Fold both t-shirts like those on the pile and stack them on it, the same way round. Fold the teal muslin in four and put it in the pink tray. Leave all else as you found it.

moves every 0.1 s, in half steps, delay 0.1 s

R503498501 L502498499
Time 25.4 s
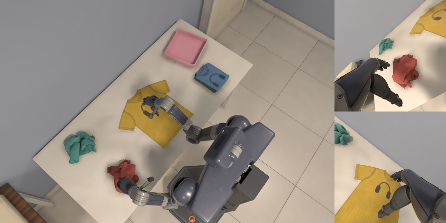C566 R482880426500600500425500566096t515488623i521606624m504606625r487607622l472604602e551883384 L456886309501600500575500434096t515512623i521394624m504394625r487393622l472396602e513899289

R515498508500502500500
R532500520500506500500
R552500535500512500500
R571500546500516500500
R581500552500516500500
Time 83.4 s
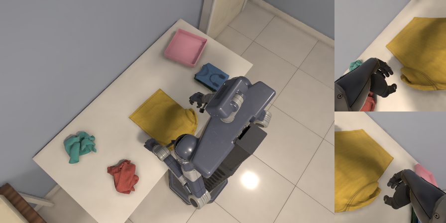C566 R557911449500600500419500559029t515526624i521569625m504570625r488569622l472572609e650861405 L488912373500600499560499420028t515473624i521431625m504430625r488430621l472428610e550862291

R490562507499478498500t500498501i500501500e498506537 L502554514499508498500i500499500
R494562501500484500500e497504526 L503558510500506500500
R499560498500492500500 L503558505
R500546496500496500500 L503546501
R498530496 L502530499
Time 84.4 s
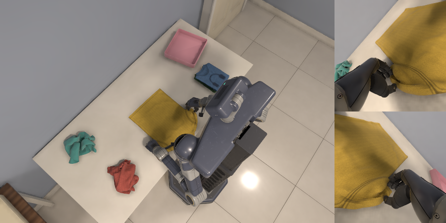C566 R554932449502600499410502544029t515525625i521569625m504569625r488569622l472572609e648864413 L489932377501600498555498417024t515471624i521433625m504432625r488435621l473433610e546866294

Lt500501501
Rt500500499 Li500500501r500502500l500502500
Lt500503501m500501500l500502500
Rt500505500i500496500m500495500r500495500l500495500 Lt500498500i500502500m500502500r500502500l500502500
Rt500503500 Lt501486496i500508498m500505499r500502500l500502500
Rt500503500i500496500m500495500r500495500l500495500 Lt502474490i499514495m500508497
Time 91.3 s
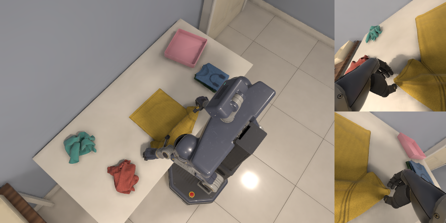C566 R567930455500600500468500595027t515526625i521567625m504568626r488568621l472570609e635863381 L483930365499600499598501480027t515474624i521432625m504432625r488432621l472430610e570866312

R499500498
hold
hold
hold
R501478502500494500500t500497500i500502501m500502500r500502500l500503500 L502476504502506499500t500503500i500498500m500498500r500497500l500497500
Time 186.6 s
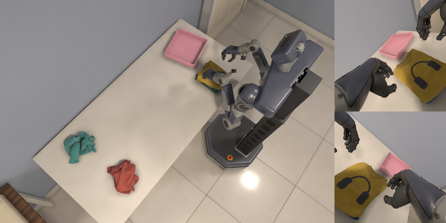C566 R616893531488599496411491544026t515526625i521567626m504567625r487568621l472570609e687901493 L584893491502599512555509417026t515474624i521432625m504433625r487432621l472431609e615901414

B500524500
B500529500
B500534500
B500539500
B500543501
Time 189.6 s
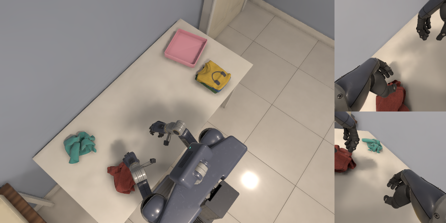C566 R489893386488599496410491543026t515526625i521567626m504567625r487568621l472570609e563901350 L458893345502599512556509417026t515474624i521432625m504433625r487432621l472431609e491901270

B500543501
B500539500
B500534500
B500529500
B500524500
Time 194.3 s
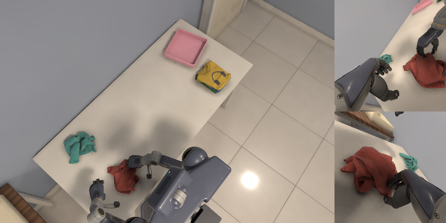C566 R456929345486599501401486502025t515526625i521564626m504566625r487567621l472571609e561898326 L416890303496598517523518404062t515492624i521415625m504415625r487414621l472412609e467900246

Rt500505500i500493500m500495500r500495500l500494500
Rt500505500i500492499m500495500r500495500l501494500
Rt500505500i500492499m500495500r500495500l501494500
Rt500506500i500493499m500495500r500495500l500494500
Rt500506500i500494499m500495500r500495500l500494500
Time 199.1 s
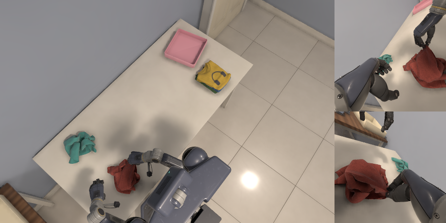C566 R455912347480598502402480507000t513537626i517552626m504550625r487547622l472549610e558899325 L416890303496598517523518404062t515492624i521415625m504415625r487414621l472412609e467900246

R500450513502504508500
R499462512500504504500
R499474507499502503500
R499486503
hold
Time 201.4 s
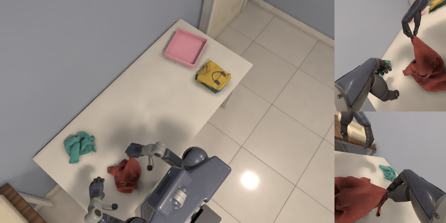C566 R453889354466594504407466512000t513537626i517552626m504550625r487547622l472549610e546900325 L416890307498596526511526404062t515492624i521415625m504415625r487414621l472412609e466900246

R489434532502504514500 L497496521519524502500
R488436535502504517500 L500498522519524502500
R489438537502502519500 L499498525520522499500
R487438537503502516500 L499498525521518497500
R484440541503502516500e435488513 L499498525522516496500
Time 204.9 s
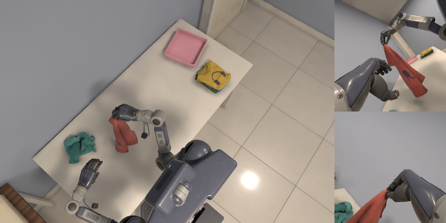C566 R439817386431571514431429514000t512537626i517552626m504550625r487547622l472549610e507864339 L415859328525571566475571434062t515492624i521415625m504415625r487414621l472412609e454871247

R504460498e500460500 L502460499e498460501
R504460498e502460499 L504462498e498460501
R502468499e507464497 L504470498e502460499
R502480499e509476496 L502480499e502470499
L502492499
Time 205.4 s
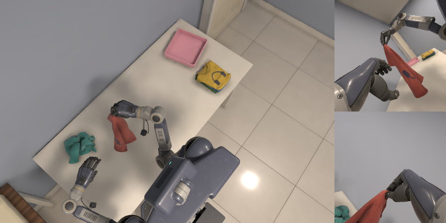C566 R439807386431571514431429514000t512537626i517552626m504550625r487547622l472549610e507854339 L415849328526571566475571434062t515492624i521415625m504415625r487414621l472412609e455860247

hold
hold
hold
hold
hold
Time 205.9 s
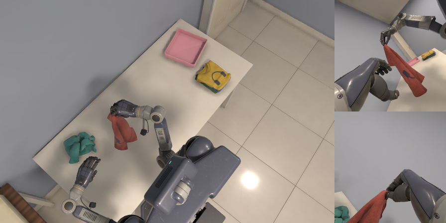C566 R439807386431571514431429514000t512537626i517552626m504550625r487547622l472549610e508853338 L414848328525571566475571434062t515492624i521415625m504415625r487414621l472412609e455859247

hold
hold
hold
hold
hold
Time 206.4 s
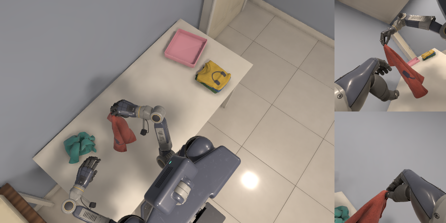C566 R439807386431571514431429514000t512537626i517552626m504550625r487547622l472549610e508853338 L415848328525571566475571434062t515492624i521415625m504415625r487414621l472412609e455859247

hold
hold
hold
hold
hold
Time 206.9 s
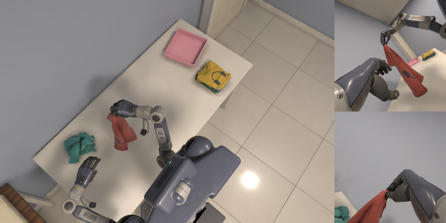C566 R439807386431571514431429514000t512537626i517552626m504550625r487547622l472549610e508853338 L415848328525571566475571434062t515492624i521415625m504415625r487414621l472412609e455859247

hold
hold
hold
hold
hold
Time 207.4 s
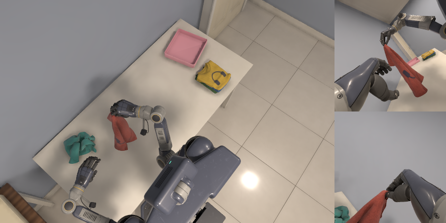C566 R439807386431571514431429514000t512537626i517552626m504550625r487547622l472549610e508853338 L415848328525571566475571434062t515492624i521415625m504415625r487414621l472412609e455859247

hold
hold
hold
hold
hold
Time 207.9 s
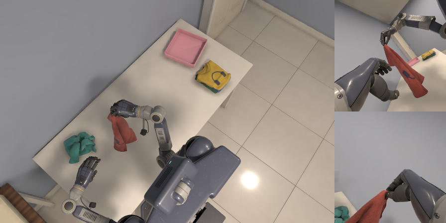C566 R439807386431571514431429514000t512537626i517552626m504550625r487547622l472549610e508853338 L415848328525571566475571434062t515492624i521415625m504415625r487414621l472412609e455859247

hold
hold
hold
hold
hold
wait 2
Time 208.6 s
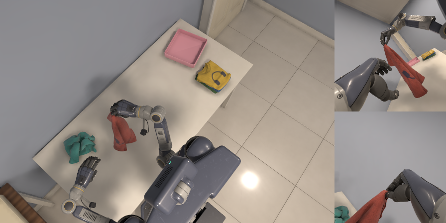C566 R439807386431571514431429514000t512537626i517552626m504550625r487547622l472549610e508853338 L415848328525571566475571434062t515492624i521415625m504415625r487414621l472412609e455859247

hold
hold
hold
hold
hold
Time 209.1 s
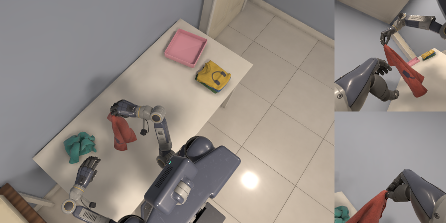C566 R439807386431571514431429514000t512537626i517552626m504550625r487547622l472549610e508853338 L415848328525571566475571434062t515492624i521415625m504415625r487414621l472412609e455859247

hold
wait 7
R506500499500492500500 L499498503497498495500t500498500i500501500r500502500l500503500
R511502499500484500500 L494498505491494486500t500493500i500504500m500501500
R515504499500478500500 L491496509488490479500t500498500i500502500m500502500
R517506498500474500500 L489496514486488476500t500494500i500504500
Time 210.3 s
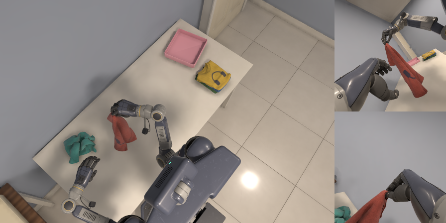C566 R440807385430571510430429510000t512537626i517552626m504550625r487547622l472549610e508852340 L414848328528572564480570431059t515489624i521416625m504415625r487416621l472415609e454858247

R517504498500470500500 L489496514485488474500t500502500i500499500
R517504498500470500500 L491496513484488472500i500499500
R515504499500470500500 L491496513484486472500
R514504498500470500500 L491498513482486473500
R514504498500470500500 L491496513482488473500
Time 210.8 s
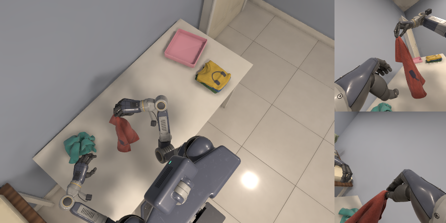C566 R443809384430571491430429491000t513537626i517552626m504550625r487547622l472549610e505849347 L411847332539572557505560420057t515489624i521417625m504417625r487416621l472415609e450857248

R514506498500470500500 L491496513485488474500
R513504498500470500500 L491498513487486473500
R513504498500472500500e504486536 L491498513487486473500
R513504498500472500500e514492538 L493498512493488472500
R513504498500474500500e515490535 L495498513500488469500
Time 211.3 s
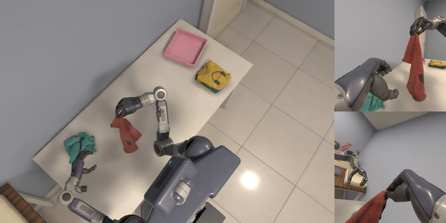C566 R447810383435571472435429471000t513537626i517552626m504550625r487547622l472549610e504845355 L408846336551569552529543415057t515489624i521417625m504417625r487416621l472415609e446856249

R512502497500476500500e512490534 L496500515502486468500
R510504497500476500500e511490532 L498500514501486470500
R510504497500474500500e511488532 L499500516501486470500
R510504497500474500500e511486532 L500500518502486468500
R508504498500476500500e511484532 L502500519502486468500
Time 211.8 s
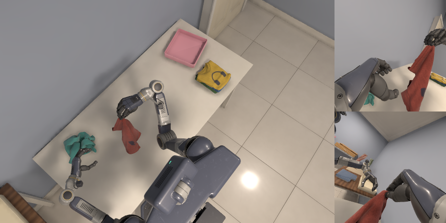C566 R449812382444571457445429456000t513537626i517552626m504550625r487547622l472549610e508843364 L407846341562552559551531420057t515489624i521417625m504417625r487416621l472415609e448857250

R508504498500476500500e511484532 L502500519502486468500
R510504497500474500500e514482533 L503500521503486470500
R507502497500474500500e520480537 L506502522503486470500
R507502497500476500500e524478541 L508502521500488469500
R508504498500476500500e526476541 L508500521501488470500
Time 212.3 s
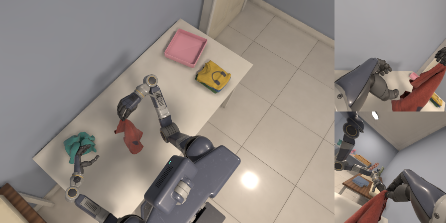C566 R452813382457571444457429444000t513537626i517552626m504550625r487547622l472549610e512839373 L408846348566531568568514428057t515489624i521417625m504417625r487416621l472415609e452858251

R505502497500480500500e521478534 L508500516502490477500
R504500498500488500500e514482524 L507500510501492484500
R501500497500494500500 L504498503500496491500
L502498499
hold
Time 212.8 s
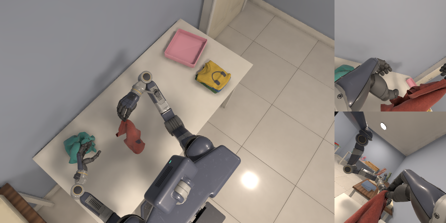C566 R453814382466571438466429438000t513537626i517552626m504550625r487547622l472549610e517834380 L409845352565517574575500434057t515489624i521417625m504417625r487416621l472415609e455859251

hold
hold
R504498498
hold
R505498497
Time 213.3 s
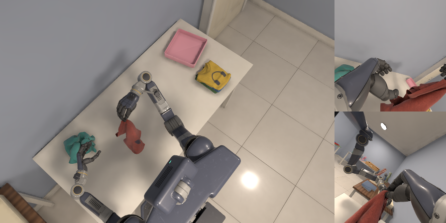C566 R453814382466571438466429438000t513537626i517552626m504550625r487547622l472549610e517834380 L409846352565517574575500434057t515489624i521417625m504417625r487416621l472415609e455859251

L501498497
hold
R501498497
hold
hold
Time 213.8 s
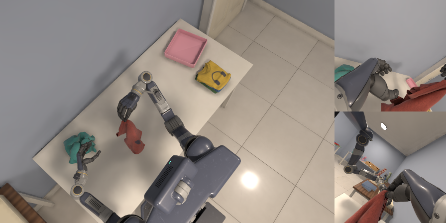C566 R453814381466571438466429438000t513537626i517552626m504550625r487547622l472549610e518834380 L409845352565517574575500434057t515489624i521417625m504417625r487416621l472415609e455859251

hold
hold
hold
hold
hold
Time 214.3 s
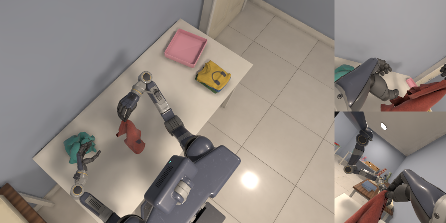C566 R453814381466571438466429438000t513537626i517552626m504550625r487547622l472549610e518834380 L409845352565517574575500434057t515489624i521417625m504417625r487416621l472415609e455859251

hold
hold
hold
hold
hold
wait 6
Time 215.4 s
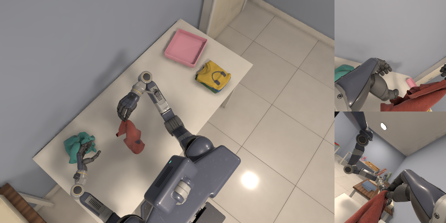C566 R453814381466571438466429438000t513537626i517552626m504550625r487547622l472549610e518834380 L409845352565517574575500434057t515489624i521417625m504417625r487416621l472415609e455859251

hold
hold
hold
hold
hold
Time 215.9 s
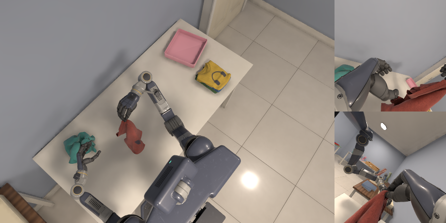C566 R453814381466571438466429438000t513537626i517552626m504550625r487547622l472549610e518834380 L409845352565517574575500434057t515489624i521417625m504417625r487416621l472415609e455859251

hold
hold
R508498503500508500500e519504507 L503498492500500504500
R516496510500518500500e539510508 L502496486497502508500
R526496516502526499500e550516502 L502496481494502512500
R530496521501532497500e554520496 L503496479494504514500
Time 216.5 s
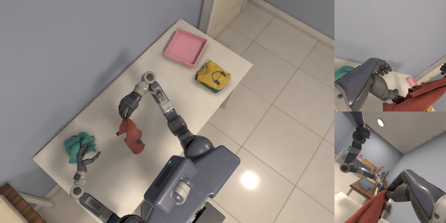C566 R455814383460571442460430441000t513537626i517552626m504550625r487547622l472549610e522836381 L409845350565521573574502433057t515489624i521417625m504417625r487416621l472415609e455859251

R534496524500536500500e550524489 L504498476492504515500
R534498524500536500500 L502498477492504515500
R533498522501534497500 L502500477494504514500
R533498522501534497500 L503500479494504514500
R535498521500536500500 L503500479492504515500
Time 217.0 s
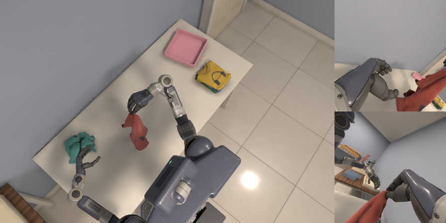C566 R463813391445572458442431457000t513537626i517552626m504550625r487547622l472549610e534842377 L409846344564535569571508430057t515489624i521417625m504417625r487416621l472415609e455859250

R536498520502536499500 L503498479492504515500
R536496520502534499500 L504498480494504514500
R536496520502534499500 L502500481494504514500
R536498520501534497500 L503500483492504515500
R535498523501536497500 L503500483492504515500
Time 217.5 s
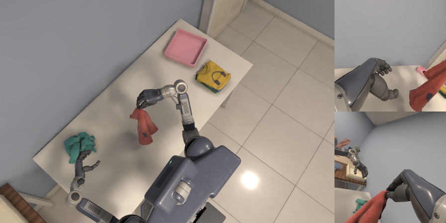C566 R473813398435573480430432479000t513537626i517552626m504550625r487547622l472549610e541848369 L409846339560549564567512427057t515489624i521417625m504417625r487416621l472415609e455859249

R537498522500536500500 L503500483494504516500
R539498521500534500500 L505502482494504516500
R536498520501534497500 L506502484492504515500
R537498522501536497500 L505500487492504515500
R540500523501536497500 L505500487494504514500
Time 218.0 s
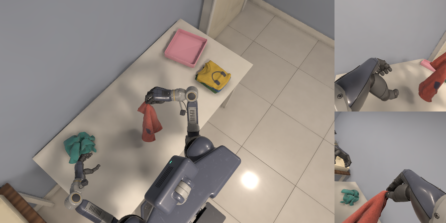C566 R483813406433574503426433504000t513537626i517552626m504550625r487547622l472549610e545853362 L410847335554561558562517424057t515489624i521417625m504417625r487416621l472415609e455859248

R544500523499534498500 L505502487494504514500
R550498525499534498500 L507504488493506512500
R553498528498534496500 L507504488493506512500
R558500528498536496500 L505504487494504514500
R562500528498536496500 L505506487492504515500
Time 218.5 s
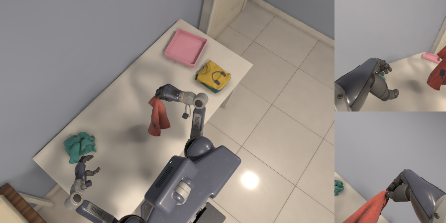C566 R496813414439576524430435529000t512537626i517552626m504550625r487547622l472549610e547855356 L411849332548572551556520420057t515489624i521417625m504417625r487416621l472415609e455859248

R564500527499534498500 L505506487492506515500
R564500527499534498500 L505508487493506512500
R564500527498536496500e511502490 L506508488493504512500
R561500526496536497500e512502492 L506508488494504514500
R558502523496534497500 L506510490494506514500
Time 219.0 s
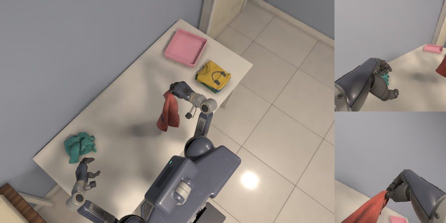C566 R514814423452578541442437552000t512537626i517552626m504550625r487547622l472549610e549856353 L412851328539581544550521416057t515489624i521417625m504417625r487416621l472415609e456859248

R552502521498534496500 L506510490493504512500
R547502519498536496500 L505510491494504514500
R541504516498536496500 L505512491494506514500
R532504511499536498500 L504512494493506512500
R523506507498534496500 L505512496491504513500
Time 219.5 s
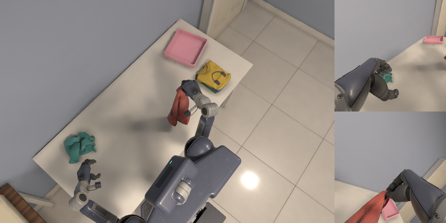C566 R528815429470580552462440570000t512537626i517551626m504550625r487547622l472549610e549857350 L413855326530588536543522412057t515489624i521417625m504417625r487416621l472415609e458859247

R507516501496530497500 L504514498492504515500
R492526497496524497500 L504516498494506514500
R474546493496512495500 L504518498494504512500
R459562489494504496500 L502518499498504510500
R452570488493500499500 L501516497497504508500
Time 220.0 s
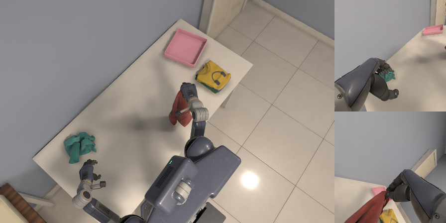C566 R527824429484583554475444579000t512537626i517551626m504550625r487547622l472549610e544859341 L413860326520593530537521409057t515489624i521417625m504417625r487416621l472415609e460860247

R451570486495500498500 L501516497497502508500
R451570486494500496500 L504516498499504507500
R449568487492500497500 L504518498498504505500
R448568489492500497500 L502518499498504505500
R446568490493500499500 L503518501498504505500
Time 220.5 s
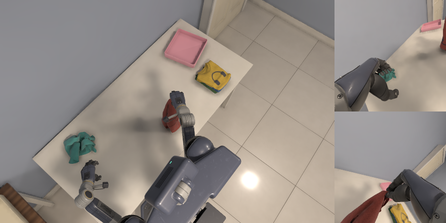C566 R513843426486587548475450583000t512537626i517551626m504550625r487547622l472549610e541861323 L413865326515595527532521408057t515489624i521417625m504417625r487416621l472415609e464860247

R446566490493500499500 L503518501498504505500
R446566490492500497500 L505518502499506507500
R446566489492500497500 L505516502499506507500
R444564489492500497500 L504516500498504505500
R445564491492500497500 L503518501498504505500
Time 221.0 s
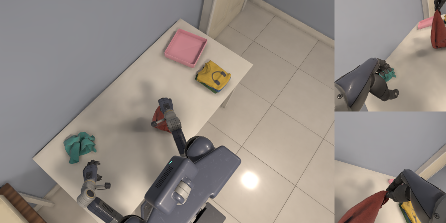C566 R497863424488590541474457586000t512537626i517551626m504550625r487547622l472549610e543860317 L413870326511596525526521406057t515489624i521417625m504417625r487416621l472415609e466860246

R445562491493500499500 L504518503498504505500
R444562489493500499500 L506516504498504505500
R444564489492500497500 L505516502499506507500
R442562490492500497500 L505516502499506507500
R441562488490500498500 L505514502498504505500
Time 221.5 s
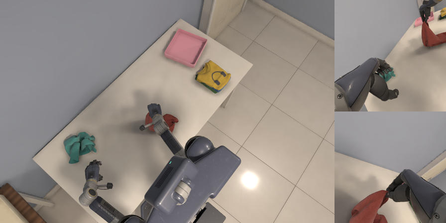C566 R481881422490594534473465589000t512538626i517551626m504550625r487547622l472549610e544860322 L414875327507597523521521404057t515489624i521417625m504417625r487416621l472415609e468861246

R443562488490500498500 L505514502498504505500
R444562489492500497500 L504514500500504504500
R441560488493500499500 L504514500500506504500
R441560488493500499500 L503514501500506504500
R441560488492500497500 L504512503500506504500
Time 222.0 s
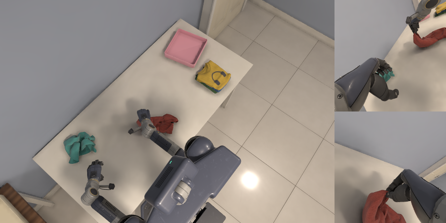C566 R464898419492596526472473592000t512538626i517552626m504550625r487547622l472549610e541860334 L415879328503598522515521403057t515489624i521417625m504417625r487416621l472415609e470861246

R444554489492500497500 L505512502500504504500
R466530494 L504508500499502503500
R489508496498500501500
hold
hold
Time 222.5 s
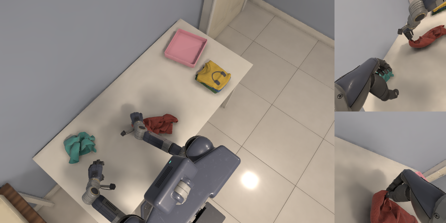C566 R455908418494597522472477593000t512538626i517552626m504550625r487547622l472549610e536859344 L415882329501598521512521403057t515489624i521417625m504417625r487416621l472415609e471861246

hold
hold
R475526494496498500500 L501504502501502502500
R446550490492498497500 L504510503500504504500
R435558489492500497500 L505512502500506504500
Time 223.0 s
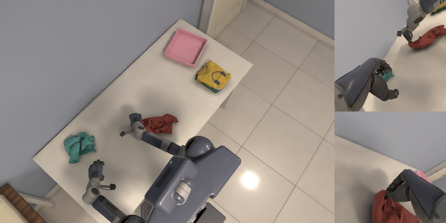C566 R451912417494598519471480594000t512538626i517552626m504550625r487547622l472549610e534858346 L415882329501598521511521403057t515489624i521417625m504417625r487416621l472415609e471861246

R439554489492502497500 L504510503500506504500
R453542490493500499500 L503508501499504503500
R469526491496500500500 L504506500499502503500
R487512495
hold
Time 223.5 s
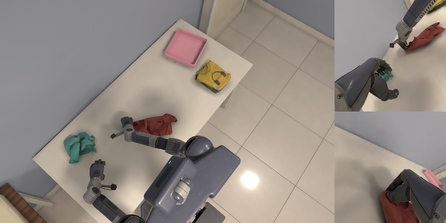C566 R438924414496599514472486595000t512538626i517552626m504550625r487547622l472549610e519852356 L416885330499598521506521402057t515489624i521417625m504417625r487416621l472415609e472861246

R502498499
L502498499
hold
hold
hold
R499500498
